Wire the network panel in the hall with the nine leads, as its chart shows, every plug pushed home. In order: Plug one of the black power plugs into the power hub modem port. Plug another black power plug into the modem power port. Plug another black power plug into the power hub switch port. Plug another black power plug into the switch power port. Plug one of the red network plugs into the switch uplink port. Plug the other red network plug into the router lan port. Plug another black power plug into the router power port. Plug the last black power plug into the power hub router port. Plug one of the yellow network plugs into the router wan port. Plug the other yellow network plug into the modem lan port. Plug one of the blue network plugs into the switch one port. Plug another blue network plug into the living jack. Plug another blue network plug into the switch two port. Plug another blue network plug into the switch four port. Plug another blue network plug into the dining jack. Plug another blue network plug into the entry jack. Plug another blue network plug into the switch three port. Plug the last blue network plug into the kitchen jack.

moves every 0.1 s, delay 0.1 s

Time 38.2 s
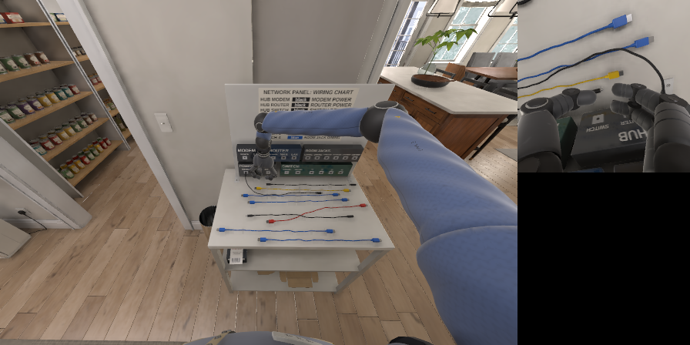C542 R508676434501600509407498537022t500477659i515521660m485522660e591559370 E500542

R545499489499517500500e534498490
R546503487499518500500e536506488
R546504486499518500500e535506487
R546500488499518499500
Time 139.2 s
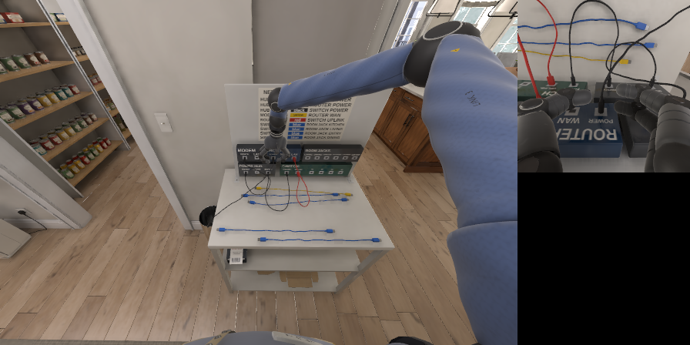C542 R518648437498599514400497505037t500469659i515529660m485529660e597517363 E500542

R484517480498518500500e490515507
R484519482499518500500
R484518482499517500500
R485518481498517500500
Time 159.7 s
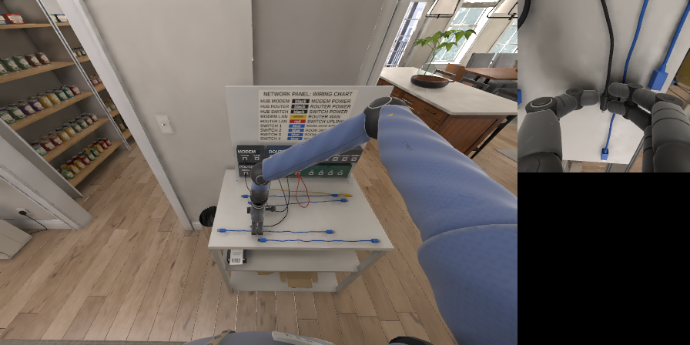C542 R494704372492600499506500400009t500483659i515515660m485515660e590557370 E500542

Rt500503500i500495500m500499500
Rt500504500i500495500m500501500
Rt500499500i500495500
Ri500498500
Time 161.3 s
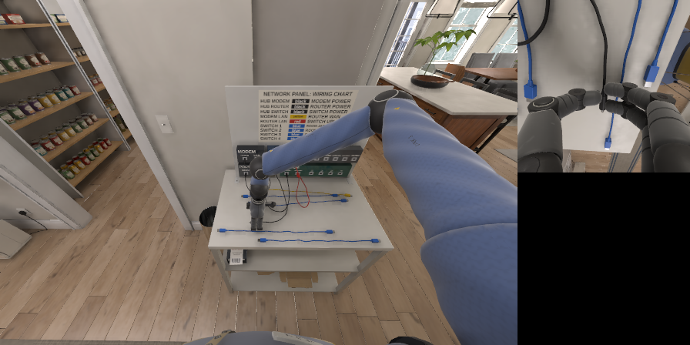C542 R495694374492600500499500400003t500486659i515510660m485513661e592551370 E500542

R499484517499518500500
R499489522499519500500
R499493525499519500500t500510495i500493496m500491496
R499495525500519500500e499501500
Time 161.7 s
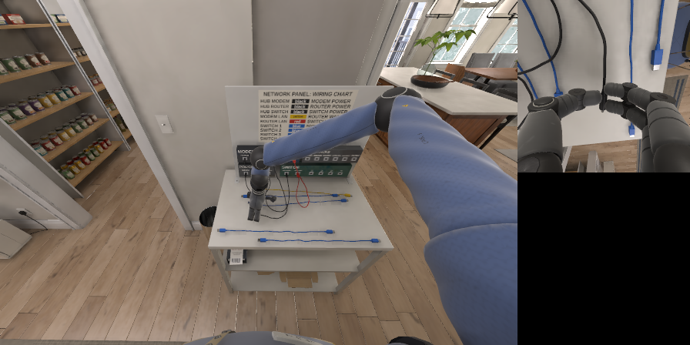C542 R494689382492600500475498403003t500486659i515509660m485513661e594550369 E500542

R500496524500518500500e498503500
R499495525500518500500t500511493i500491495m500490494e500506500
R500495525500519500500e501507500
R500496525500519500500e500506502
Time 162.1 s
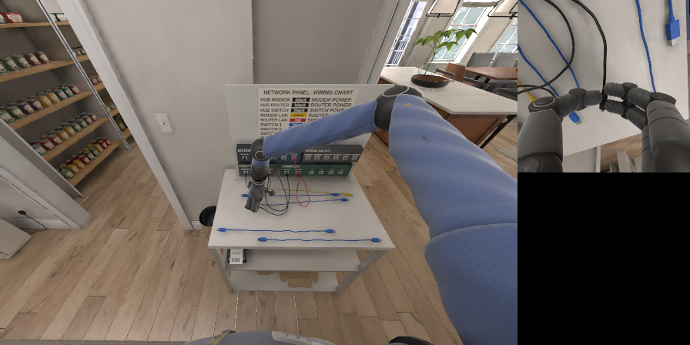C542 R495686395492600502446497416003t500486659i515510660m485513661e594550369 E500542

R500497525500518500500t500513492i500490494m500489494e497506501
R499495525500518500500
R499496524500519501500i500489494m500488494
R499495525500519501500
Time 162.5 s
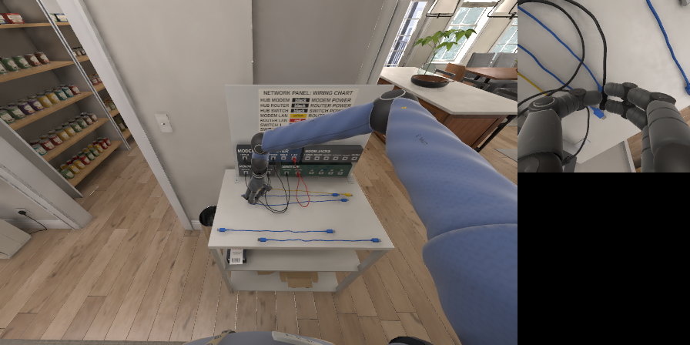C542 R495685405492600503427496432003t500486659i515510660m485513661e593552369 E500542

R499496525500518500500t500514491m500487493
R499495524501518500500t500515490i500488493
R499496524501519501500
R499496525501519501500t500516489i500487492m500486492e494506502
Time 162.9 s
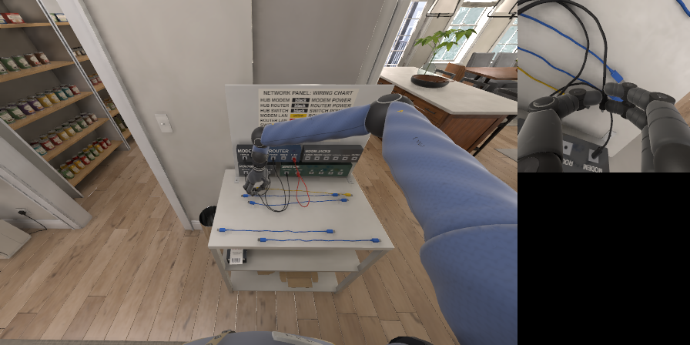C542 R495684417492600505409495459003t500486659i515509661m485513661e592555370 E500542

R500496525500518500500e490505503
R499496525500518500500e489507502
R499497525501518501500t500517488m500485491e491509503
R499497525501518501500t500518488i500486491m500484491e490506502
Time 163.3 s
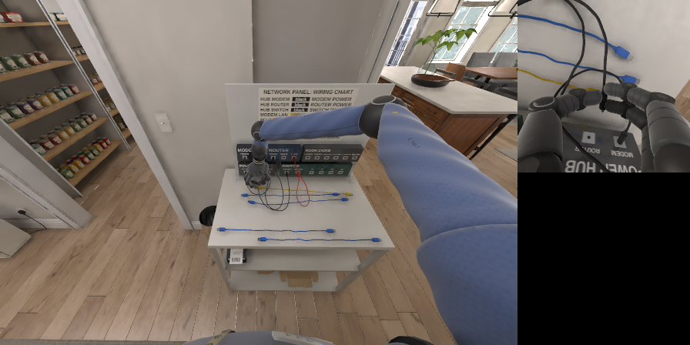C542 R495683427492600506402494482003t500486659i515509661m485513661e589557370 E500542

R500500522501514500500e489509502
R499497519501509500500e489505502
R499499510t500519487i500485490m500483490
hold
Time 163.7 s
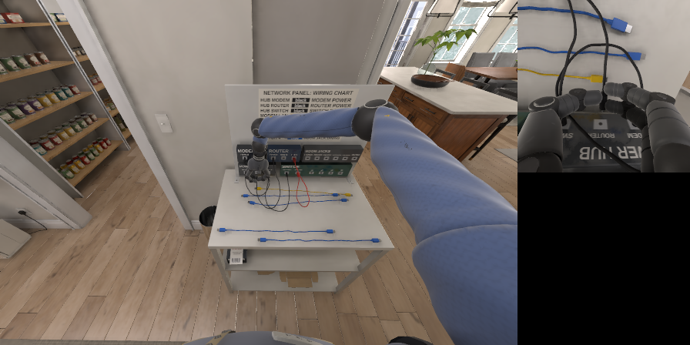C542 R496683437493599508400493500003t500486660i515509661m485513661e584559371 E500542

hold
Rt500520486i500484490m500482490
R499498499500501500500
R499499501t500521485i500483489m500481489
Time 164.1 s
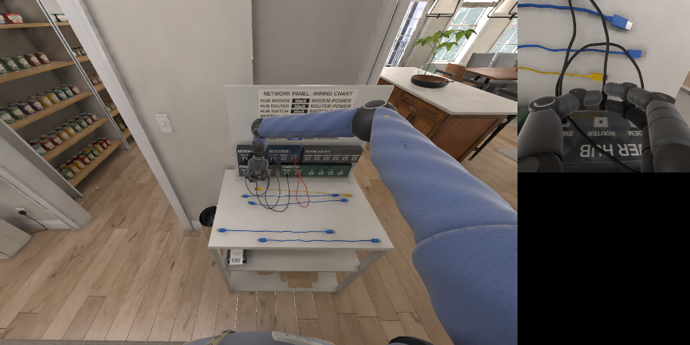C542 R496683437493599508400493500002t500486660i515509661m485513661e585559371 E500542

R500499506
R500498511499501501500
R500498512
R500499510
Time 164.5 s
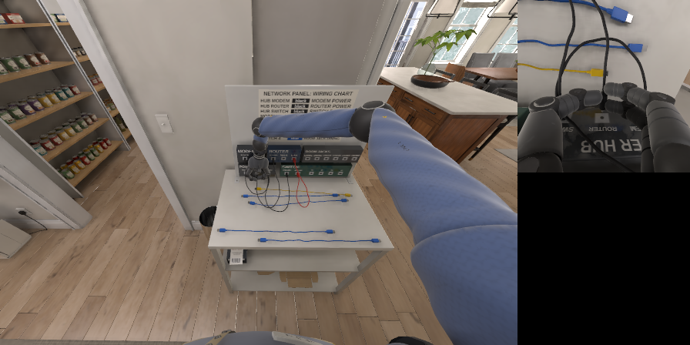C542 R496683441492599508400492501002t500486660i515509661m485513661e583560372 E500542

R499498509
R499498507
R499498504
hold
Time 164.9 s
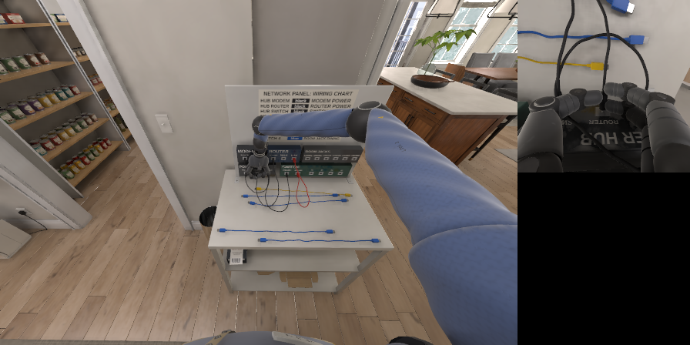C542 R496683444492599508400492501002t500487660i515509661m485513661e581561372 E500542

hold
R500499503
R500498505
R500498506
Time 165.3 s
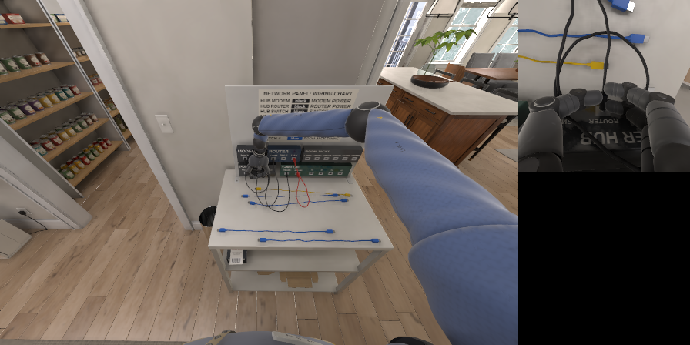C542 R496683445492599508400492501002t500487660i515509661m485513661e581561372 E500542

R500498507
R500498508
R500498507
R500498507501500500500
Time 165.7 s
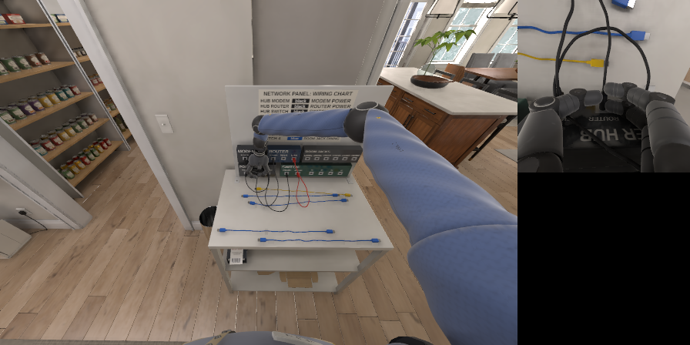C542 R496683446492599508400492501002t500487660i515509661m485513661e580561373 E500542

hold
R500498508
hold
hold
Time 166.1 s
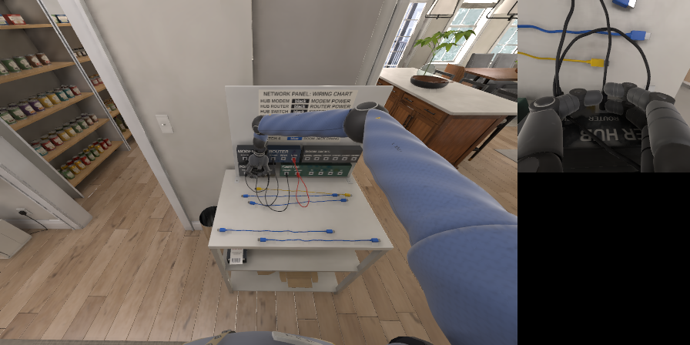C542 R496683447492599508400492500002t500486660i515509661m485513661e580561373 E500542

hold
R500498502
R500498497t500521485
R500498496t500515489i500489492m500486492
Rt500503496i500501497m500497496
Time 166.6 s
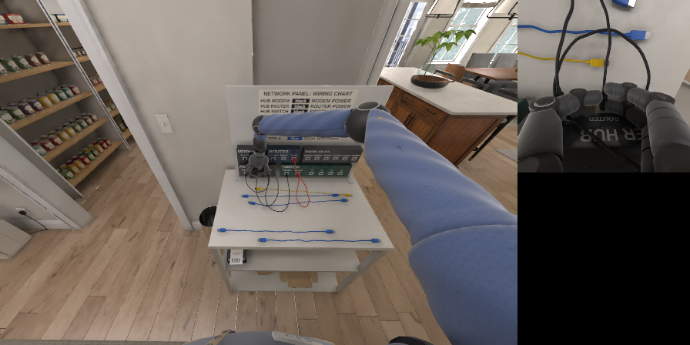C542 R496683445492599509400492501002t500487660i515509661m485513661e581561372 E500542

Rt500493500i500509499m500505499
Rt500492500i500510500m500506499
Rt500491501i500509501m500507500
R499498499t500497500i500504500
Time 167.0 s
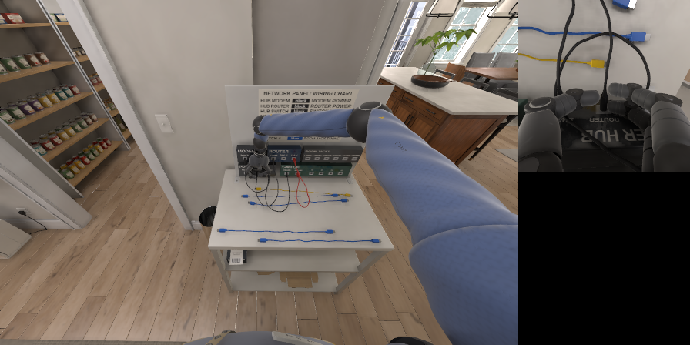C542 R496683445492599509400492501016t500479659i515518660m485519660e582561372 E500542

Ri500501500m500504500
R499498499m500502500
R499493496
R499486491t500498500i500502500m500502500
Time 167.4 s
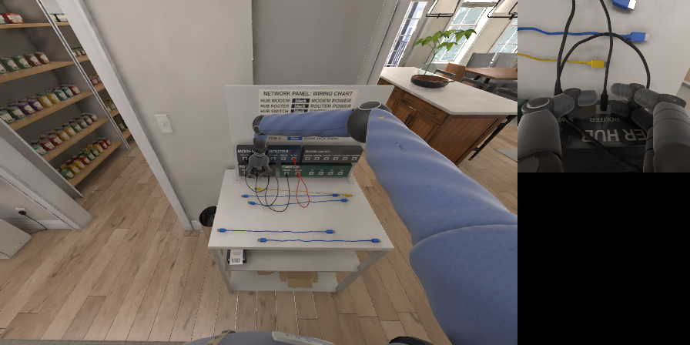C542 R496683445492599508400492501019t500479659i515520660m485522660e582561372 E500542

R500484481500501500500
R500486472500503499500e514491497
R501486461500507499500e517492496
R501485453500510499500e521495495
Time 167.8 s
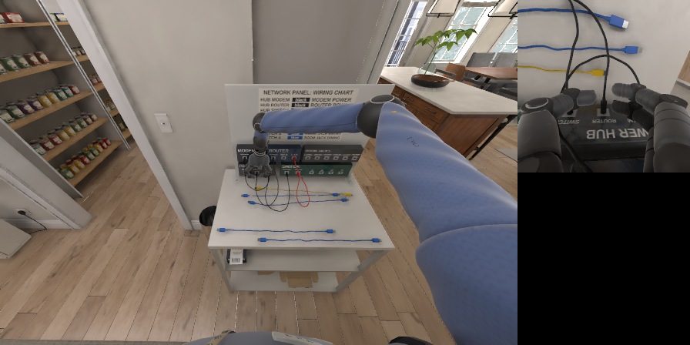C542 R496675436492599509400492504023t500477659i515521660m485523660e587555371 E500542

R503484451500512499500m500499500e522496495
R503488449499513499500e519500495
R504486450499513499500e518498495
R505487450499513499500m500499500
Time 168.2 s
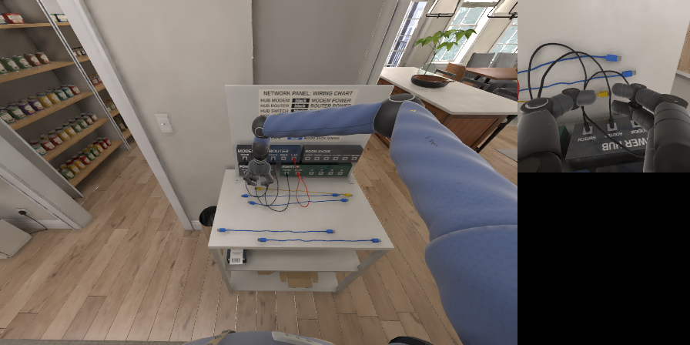C542 R498671415495599511403492522023t500477659i515521660m485523660e597554368 E500542

R509489449498513499500
R515490452498513499500
R526492459499513499500e517464492
R536495467499513499500e521454489
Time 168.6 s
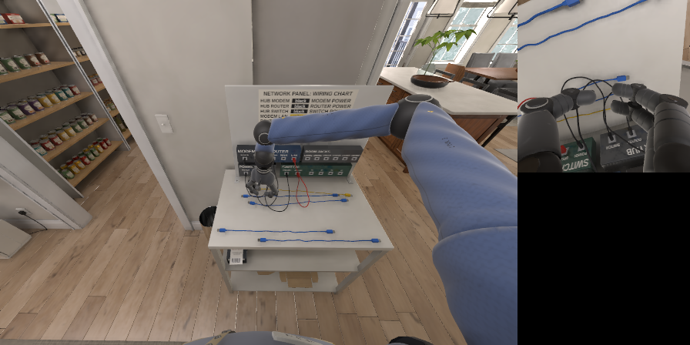C542 R505667392498599512410493543022t500477659i515521660m485522660e607548365 E500542

R544497476498513499500e533476484
R548502483498513500500e543499480
R551503492498513500500e544503478
R551504497498513499500e541504478
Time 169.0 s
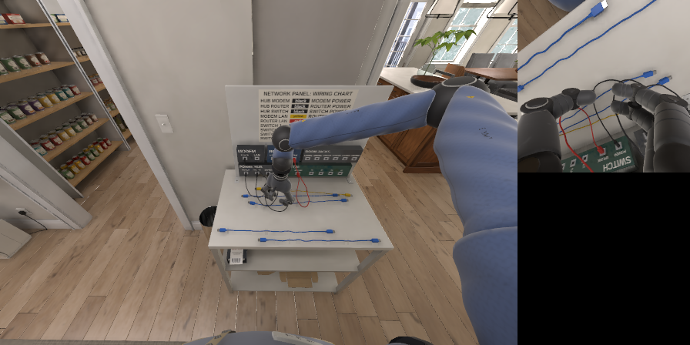C542 R526667385500599510420494560022t500477659i515521660m485522660e624542357 E500542

R549505501499513499500e537505478
R548505504499513499500e536504477
R548505506499513499500e534506477
R549505508500513499500e533506476
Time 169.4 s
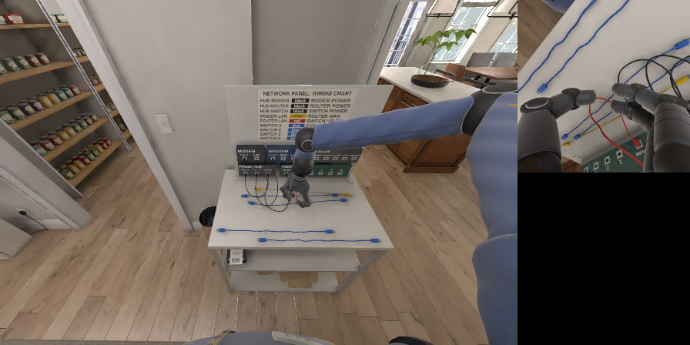C542 R548670387502600508433495574022t500477659i515521660m485522660e639543347 E500542

R550506510500513499500e531506476
R549508510500512499500e526507478
R549507511500513499500
R547507511499513499500
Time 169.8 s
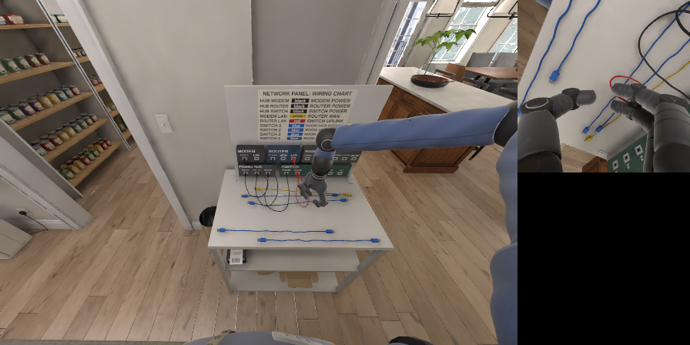C542 R567673391504600507447496585022t500477659i515521660m485522660e648544339 E500542

R547506512499513499500
R548507513500513499500e518505482
R549507513500513499500e516504483
R548506513500513499500e515505484
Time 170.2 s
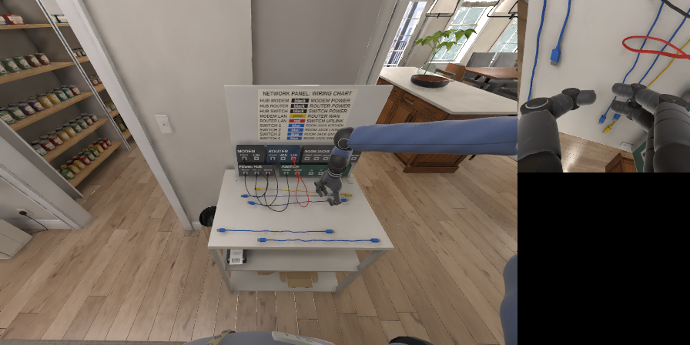C542 R588676397506600505465498593022t500477659i515521660m485522660e658547330 E500542

R547506513500513499500e514507485
R547506515500512499500e511506488
R546507515500512499500e508507491
R546505517500513499500e505507494
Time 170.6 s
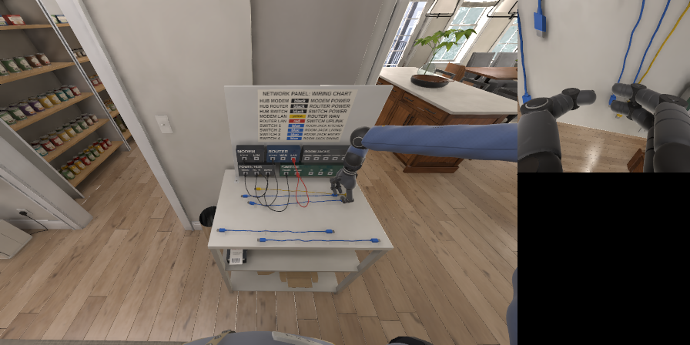C542 R612681404507600502485499599022t500477659i515521660m485522660e664550323 E500542

R545505520500513499500e500506500
R543505524500513499500e496507505
R536505528500512500500
R529507528500511500500
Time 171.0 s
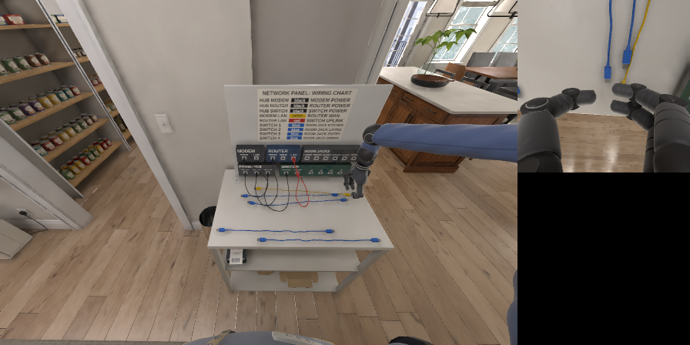C542 R631683415507600499505500600022t500477659i515522660m485522660e663551324 E500542

R518510521501507499500
R510512513501504499500
R503507504
R500500500501500499500
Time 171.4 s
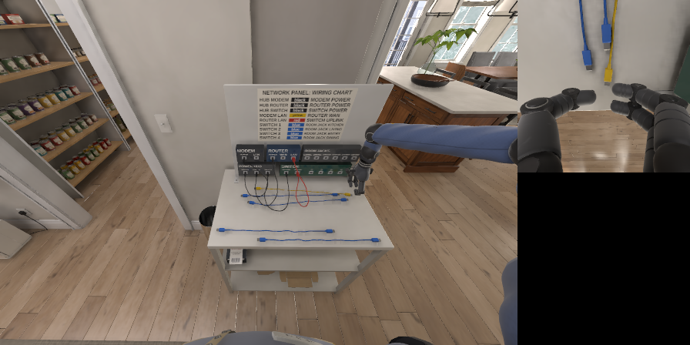C542 R637687421507600499513501599022t500477659i515522660m485522660e660555328 E500542

hold
hold
R494504501
R490511503500499500500
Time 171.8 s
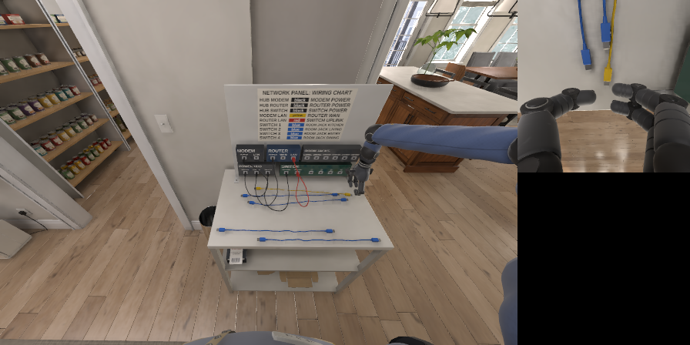C542 R637687422507600499512500599022t500477659i515522660m485522660e660555328 E500542

R487516504500498499500
R486518503501498499500
R488517502501498500500
R493515500
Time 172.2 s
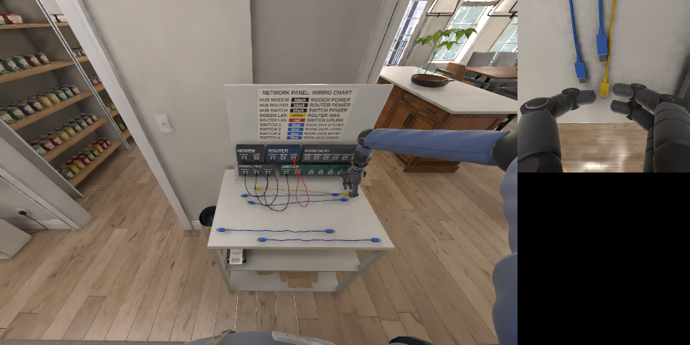C542 R632695423508600500510500600022t500477659i515522660m485522660e656559331 E500542

R496512499
R498509500
R499505504
R499502507e490503510
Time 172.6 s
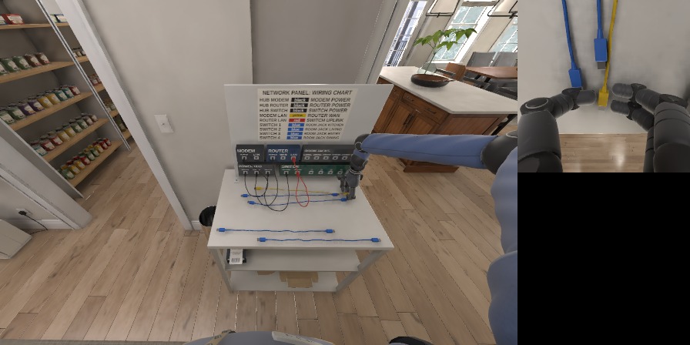C542 R631701424508600500509500600022t500477659i515522660m485522660e654562333 E500542

R499499510
R500498509
R500499503
R500499497
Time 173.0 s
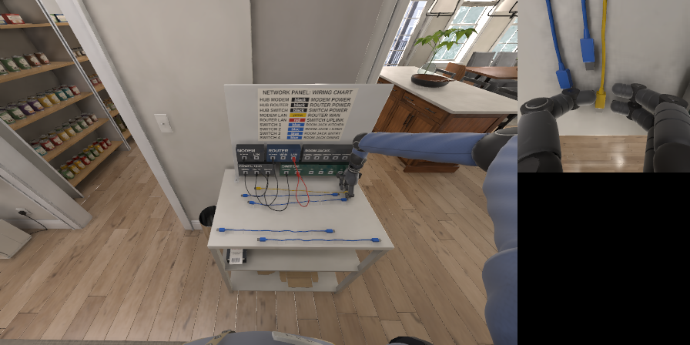C542 R631701428508600500509500600022t500477659i515522660m485522660e651562336 E500542

R500498496
hold
hold
hold
R498501498499497499500
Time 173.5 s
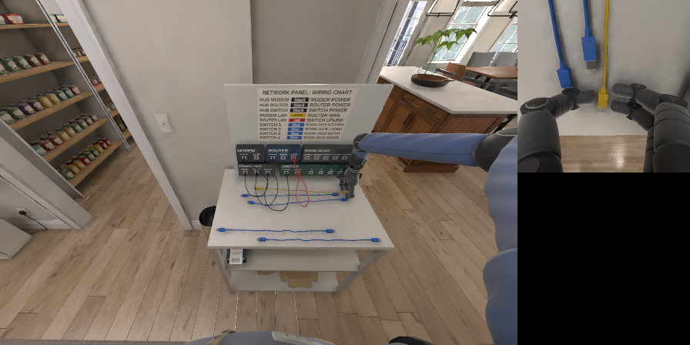C542 R631701428508600500509499600022t500477659i515522660m485522660e652562336 E500542

R498504496499494499500
hold
hold
hold
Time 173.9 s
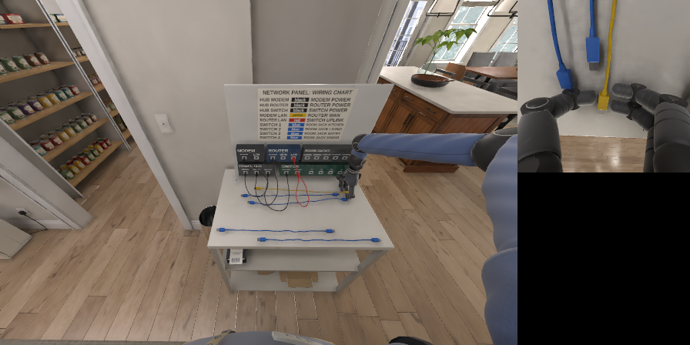C542 R631702427508600499504500600022t500477658i515521660m485522660e651563336 E500542

Rt500504500i500495500m500495500
hold
Rt500504500m500495500
Rt500503500i500496501m500495500
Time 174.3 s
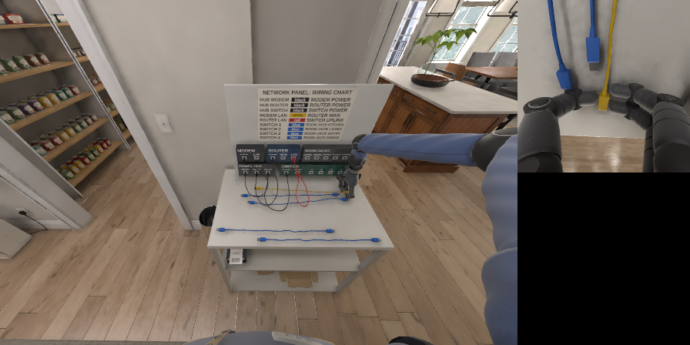C542 R631703427508600499504500600013t500481658i515517659m485518660e651563336 E500542

Rt500503500i500496501m500495500
Rt500498500i500496501m500501500
Ri500496501
Ri500495500m500501499
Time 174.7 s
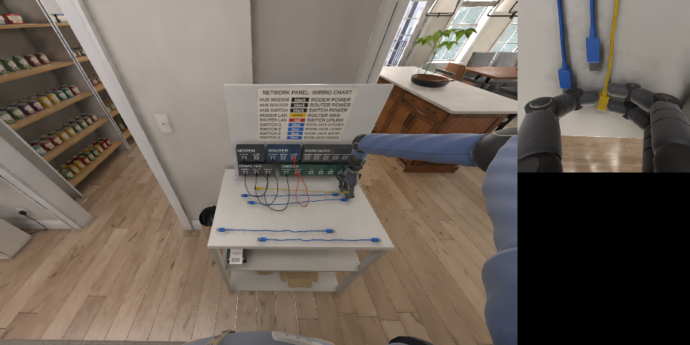C542 R631702427508600500504500600012t500480659i515513660m485517660e651563336 E500542

Ri500495500
Ri500495500
Rt500502500i500501500m500499500
Rt500505498i500499499m500497499
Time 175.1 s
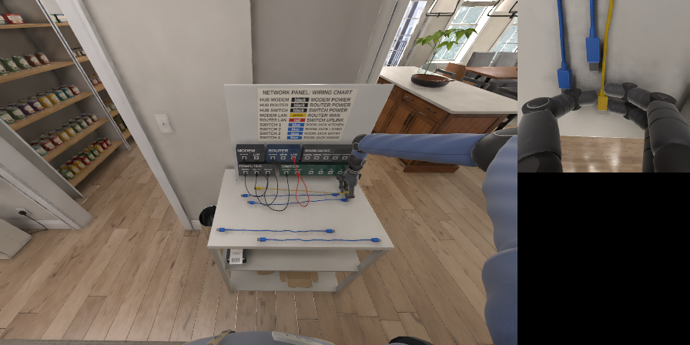C542 R631702427508600500504500600011t500479659i515509660m485517660e651563336 E500542

Rt500507497i500498498m500495498
Rt500507497i500496498
Rm500495498
hold
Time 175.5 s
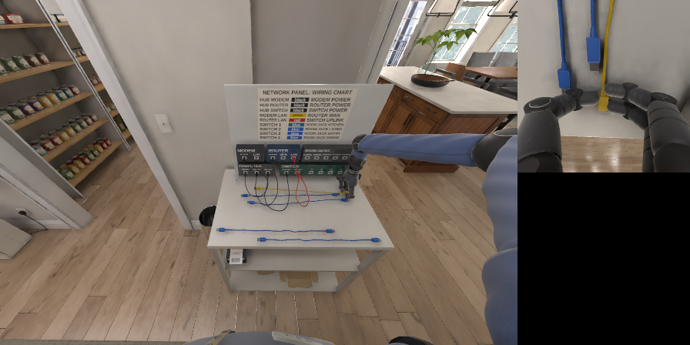C542 R631703427508600500504500600008t500482658i515510659m485516660e651563336 E500542

R500500499
hold
hold
R499499498
hold
